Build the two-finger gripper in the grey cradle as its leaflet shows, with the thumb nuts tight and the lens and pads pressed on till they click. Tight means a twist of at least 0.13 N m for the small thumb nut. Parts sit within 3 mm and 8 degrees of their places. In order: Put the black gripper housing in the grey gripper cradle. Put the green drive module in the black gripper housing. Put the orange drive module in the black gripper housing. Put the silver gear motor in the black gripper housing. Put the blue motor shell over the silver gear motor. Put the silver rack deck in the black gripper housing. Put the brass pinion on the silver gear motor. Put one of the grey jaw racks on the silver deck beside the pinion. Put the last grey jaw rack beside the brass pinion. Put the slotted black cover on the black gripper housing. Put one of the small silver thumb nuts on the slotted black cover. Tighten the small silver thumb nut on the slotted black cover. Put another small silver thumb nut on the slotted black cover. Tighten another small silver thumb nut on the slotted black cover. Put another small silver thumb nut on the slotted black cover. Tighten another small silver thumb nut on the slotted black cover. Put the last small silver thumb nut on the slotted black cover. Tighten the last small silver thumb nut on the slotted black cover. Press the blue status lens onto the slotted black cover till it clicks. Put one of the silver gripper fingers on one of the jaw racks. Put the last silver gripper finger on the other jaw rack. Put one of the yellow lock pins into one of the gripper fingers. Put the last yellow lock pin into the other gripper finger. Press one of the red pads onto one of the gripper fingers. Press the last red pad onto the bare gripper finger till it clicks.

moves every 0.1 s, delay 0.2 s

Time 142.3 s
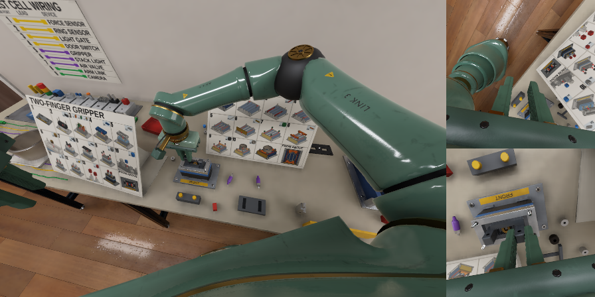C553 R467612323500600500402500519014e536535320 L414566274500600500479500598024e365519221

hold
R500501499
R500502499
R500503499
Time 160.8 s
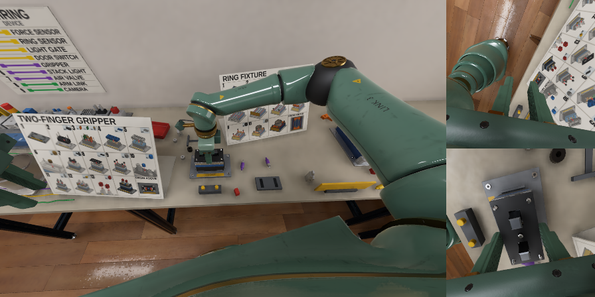C553 R486617331500600500497500600055e555541323 L414567275500600500479500598024e365519222

hold
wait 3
R500499499
R500499498
hold
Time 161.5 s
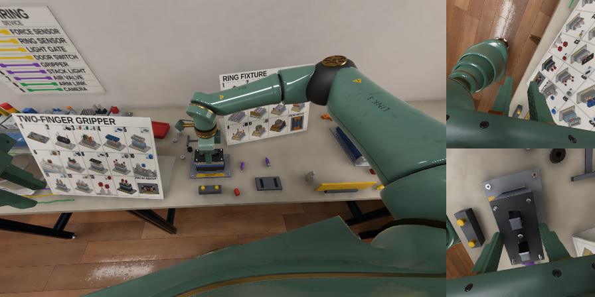C553 R486617330500600500497500600055e556541323 L414567275500600500479500598024e365519222

R500500498
R500501499
hold
R500501500
R500501501
hold
R500501502
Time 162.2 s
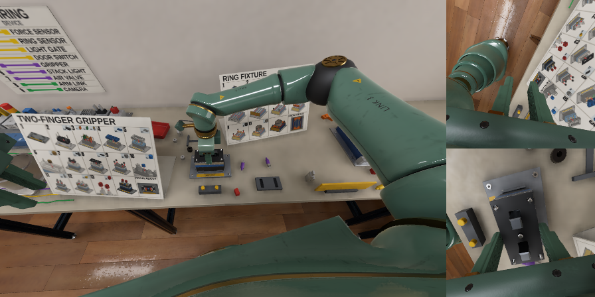C553 R486617330500600500497500600055e555541323 L414567275500600500479500598024e365519222

hold
hold
R500502502
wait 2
R500503501
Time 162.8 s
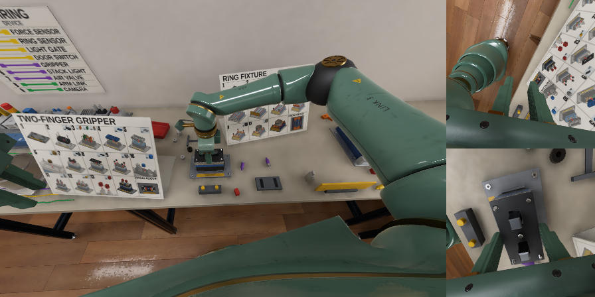C553 R486617330500600500497500600055e555541323 L414567275500600500479500598024e365519222

R500503500
hold
R500505499
R501506499
R501507499
R500500500
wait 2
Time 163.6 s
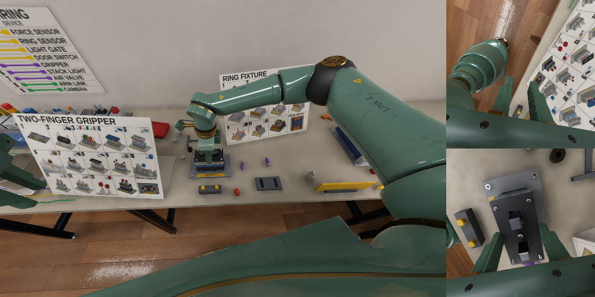C553 R486617330500600500497500600055e555541323 L414567275500600500479500598024e365519222

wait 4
R501500499
R501501499
hold
hold
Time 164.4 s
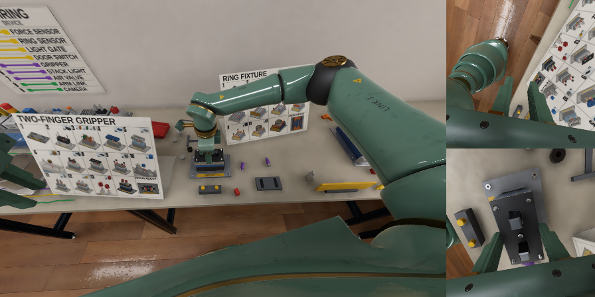C553 R486617330500600500497500600055e556541323 L414567275500600500479500598024e365519222

R501500499
hold
R502500499
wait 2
R501500499
R500501500
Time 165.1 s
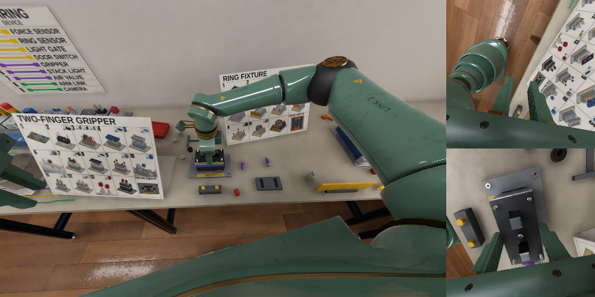C553 R487618330500600500497500600055e556541323 L414567275500600500479500598024e365519221

hold
R500501500
R500502500
R500503499
R500504499
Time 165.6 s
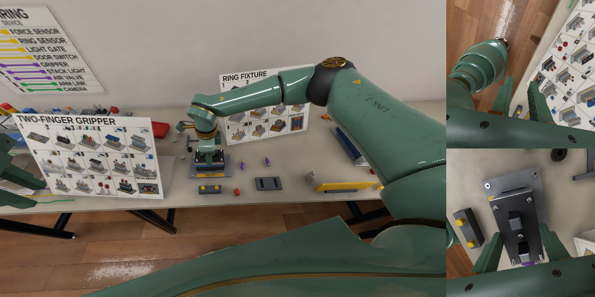C553 R487618330500600500497500600055e556541323 L414567275500600500479500598024e365519221

R500505499
hold
hold
R500500500
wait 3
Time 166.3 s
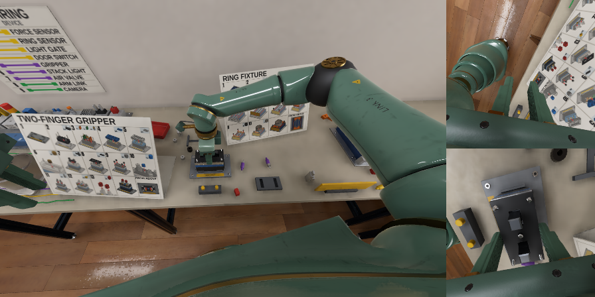C553 R487618330500600500497500600055e556541323 L414567275500600500479500598024e365519221

R500500500500500500514
R500500500500500500510
hold
hold
R500497499
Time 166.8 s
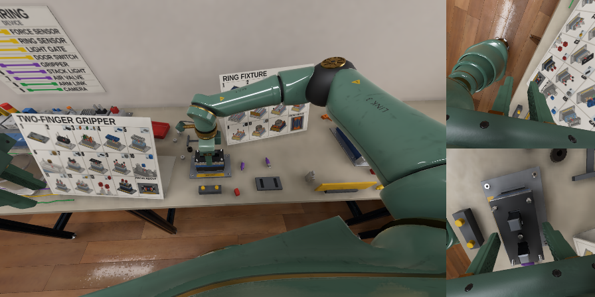C553 R486619330500600500497500600065e556541323 L414567275500600500479500598024e365519221

R500485499
R502472500500500501496
R510473502499502504500
R521482503498504508493
R533489506497506513500
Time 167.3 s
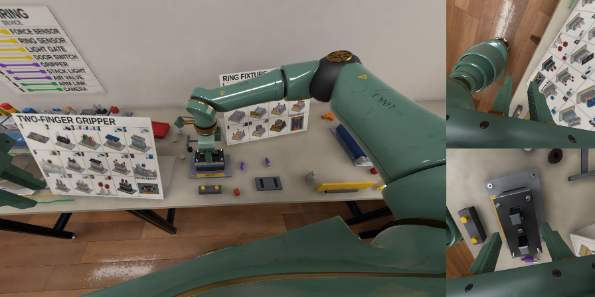C553 R487612330499600500497500600061e557537323 L414567275500600500479500598024e365519221

R542492509497507516494
R545493509497508517500
R543494508497508516496
R535495508497506513500
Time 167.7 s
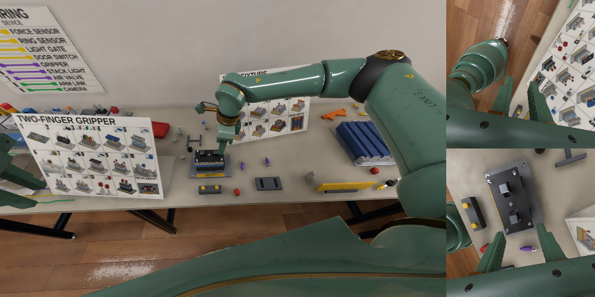C553 R500606333481598498505503600048e580538320 L414567275500600500479500598024e365519221

R527496506498505510500
R515498504499503505500
hold
hold
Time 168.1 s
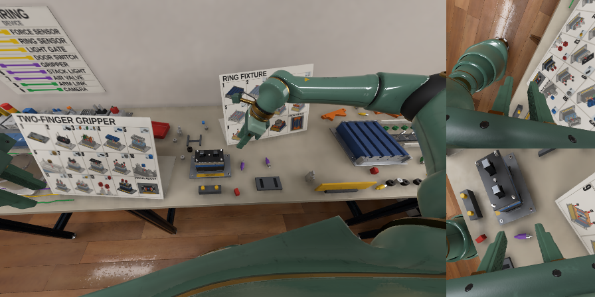C553 R516604336461592497514509599044e603542309 L414567275500600500479500598024e364519221

hold
hold
hold
B500499501
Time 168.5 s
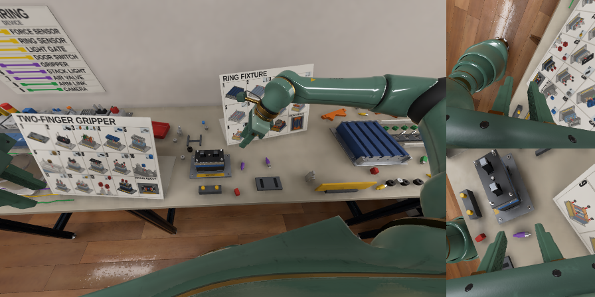C553 R517604337460592497515509599044e604542308 L414567275500600500479500598024e365519221

B499495503
B497489507
R502499499 B496483512
B495478515
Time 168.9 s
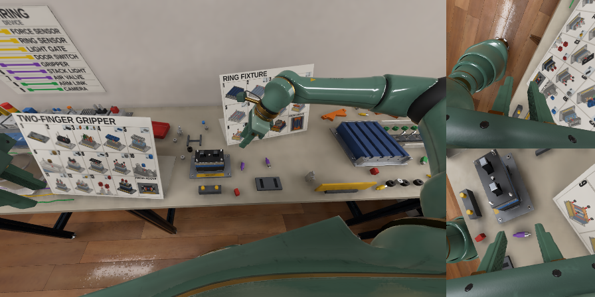C553 R517604337460592497515509599044e605542308 L414567275500600500479500598024e365519221

B494473518
B493468522
B492464526
B491460528
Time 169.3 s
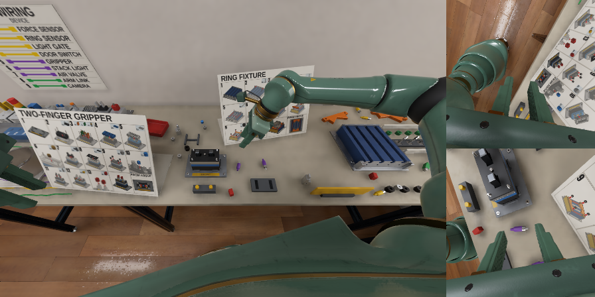C553 R517604337460592497515509599044e604542308 L414567275500600500479500598024e365519222

B491456530
B490453532
B490451534
B490450535
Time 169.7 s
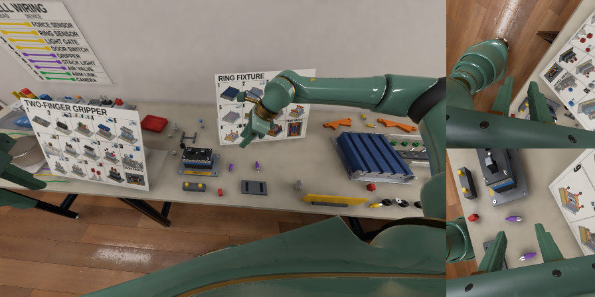C553 R517604337460592497515509599044e604542308 L414567275500600500479500598024e365519222

B489448536
B489448536
B489449535
R500500500 B489449534
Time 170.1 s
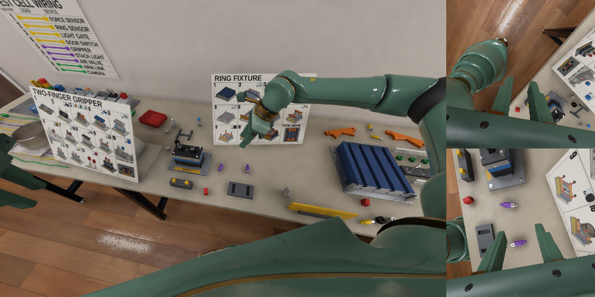C553 R517604337460592497515509599044e604542308 L414567275500600500479500598024e365519221

B490451534
B490453532
B491456530
B492460528
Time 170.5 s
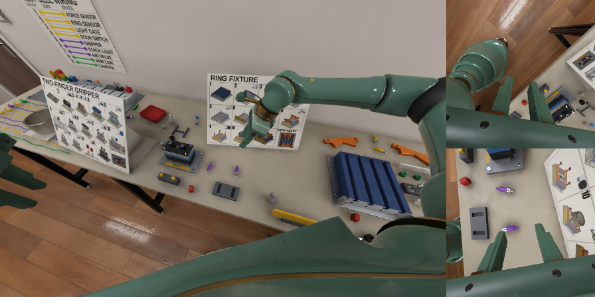C553 R517604337460592497515509599044e604542308 L413567275500600500479500598024e364519222

B492463525
B493468522
B494473519
B495478516
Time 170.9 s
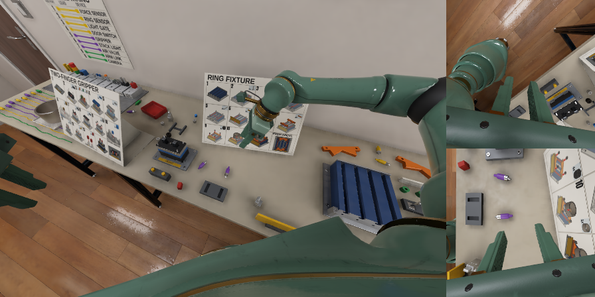C553 R517604337460592497515509599044e604542308 L414567275500600500479500598024e364519221

B496483512
B497489507
B498495503
hold
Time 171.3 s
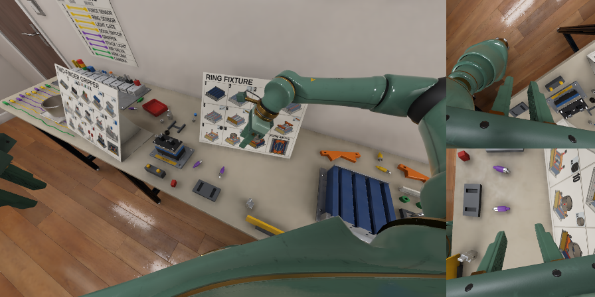C553 R517604337460592497515509599044e604542308 L414567275500600500479500598024e364519221

hold
hold
hold
hold
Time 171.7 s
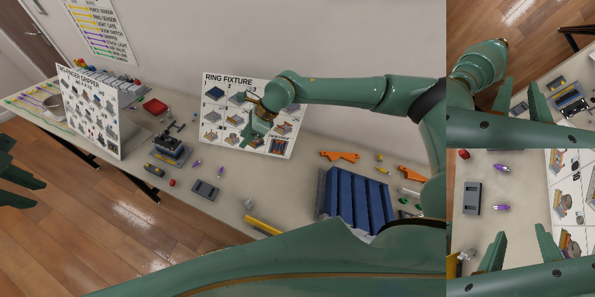C553 R517604337460592497515509599044e604542308 L414567275500600500479500598024e365519222

hold
R514498499499502504500
R529496498498504509500
R542494497497505512500
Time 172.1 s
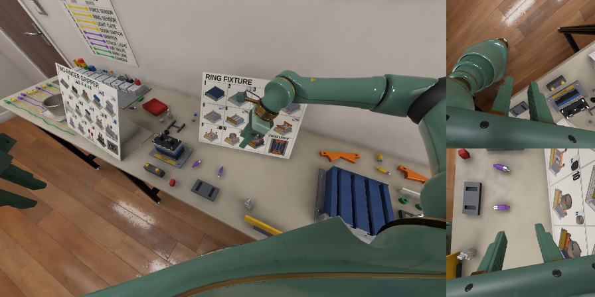C553 R517604337460592497515509599044e604542308 L414567275500600500479500598024e365519222

R549493499496506514500
R551493501495506515500
R552493503495506515500
R552494506495506515500
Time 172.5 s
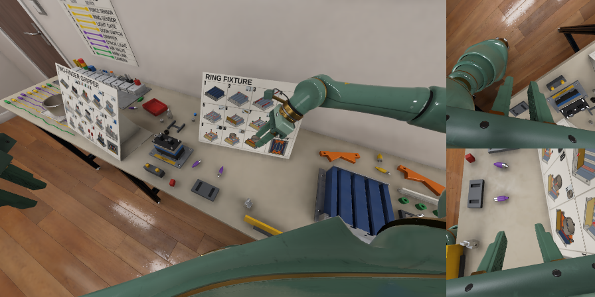C553 R533601336445584497520516597044e619543293 L414567275500600500479500598024e364519222

R552496508495506515500
R551498509495506515500
R550500511495506515500
R548504514495506515500
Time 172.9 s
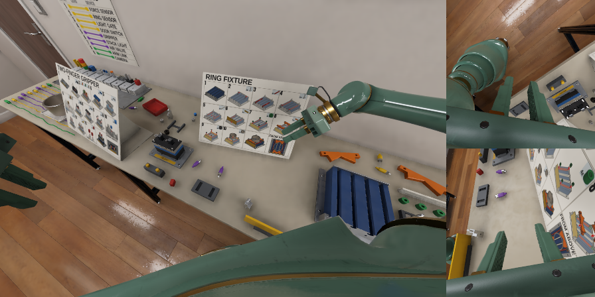C553 R557599338427568498523528593044e629542277 L414567275500600500479500598024e364519222

R544510517495506515500
R529522519495505515500
R513533520496505514500
R500533517496504512500e475530530
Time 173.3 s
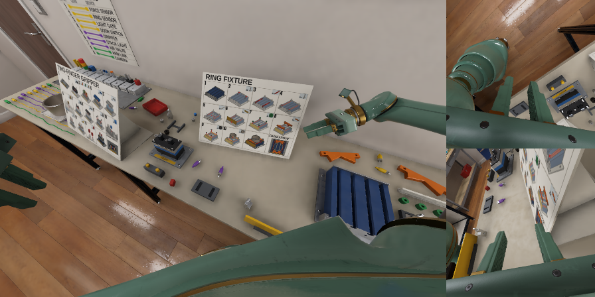C553 R578600345413549501524541588044e629544277 L414567275500600500479500598024e364519222

R493527511497503509500e478525523
R493515505
R496506501
hold
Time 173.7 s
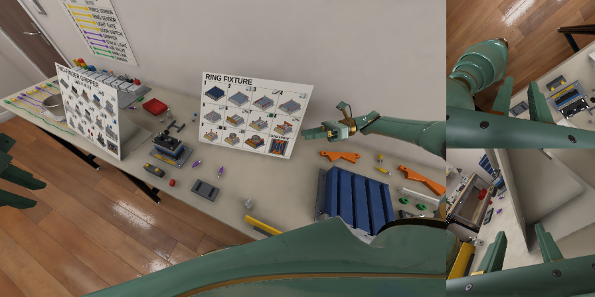C553 R581613352405532505521549584044e619556289 L414566274500600500479500598024e365519221

hold
hold
hold
R492501498500500500491
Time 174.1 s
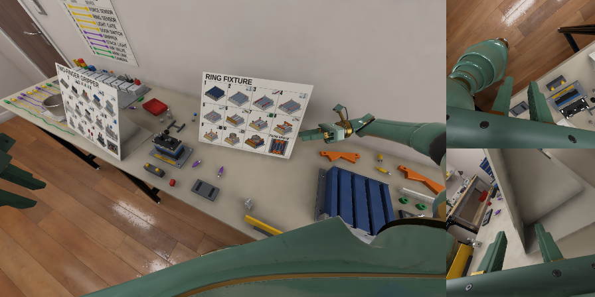C553 R580614352405531505521550584044e618557290 L414566275500600500479500598024e365519221

R484503497500500500484
R481504498
R482505498500501501496
R483505499
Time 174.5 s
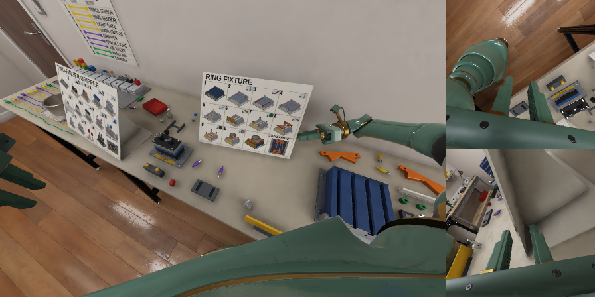C553 R576615352405532505521550584028e619557290 L414566275500600500479500598024e365519221

R486504500500500500500
R491502500
hold
hold
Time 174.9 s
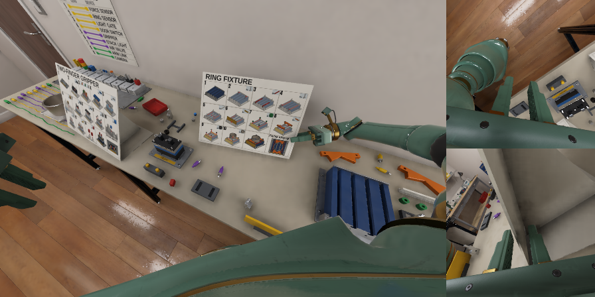C553 R569617352405531505521550584024e619558290 L414566275500600500479500598024e365519221

R501500500500500500476
hold
hold
hold
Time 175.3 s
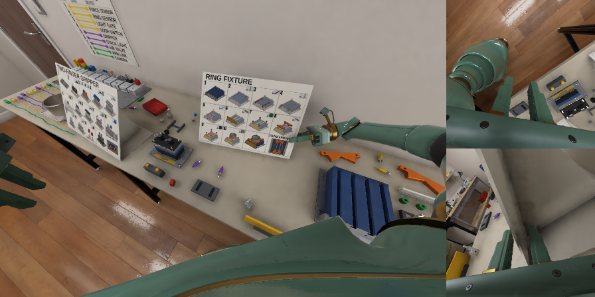C553 R568618352405531505521550584022e618558290 L414566275500600500479500598024e365519222

R500500499
hold
hold
hold
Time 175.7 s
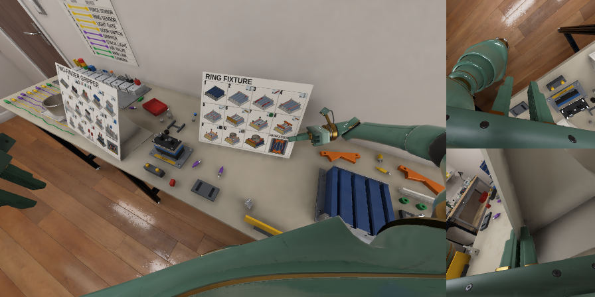C553 R568618352405531505521550584003e618558290 L414566275500600500479500598024e365519221

R495500496500502500500
R490500492500503500500
R488500489500503500500
R489500489500503500500
R489500490500503500500
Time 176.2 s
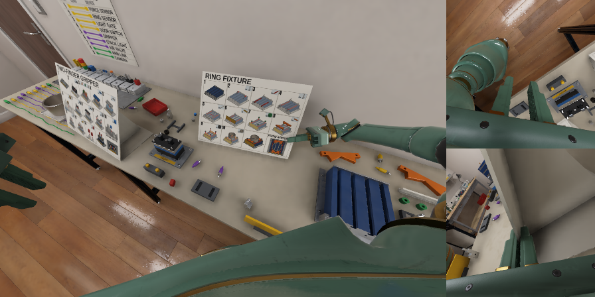C553 R566618350405531508524550583003e620557288 L414566275500600500479500598024e365519221

R488500490500503500500
R488500489500503500500
R488500489500502500500
R488500490500502500500
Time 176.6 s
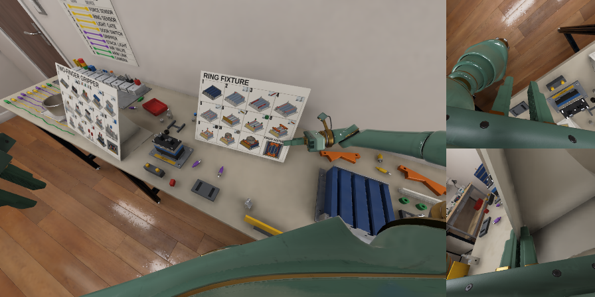C553 R561618346406531514529550582003e624554283 L414566275500600500479500598024e365519221

R489500490500503500500
R489499490500503500500
R488499490500503500500
R488499490500503500500
